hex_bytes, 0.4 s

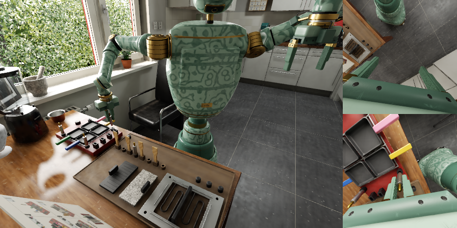R -342 487 811, 0 100 0, 71 0 71, 15. L 444 141 573, 0 100 0, 99 0 11, 110. Base. Camera 595, 0 49 87, 100 0 0

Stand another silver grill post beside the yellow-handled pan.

7F47F7854800800800FFF800800800800800800000800800800
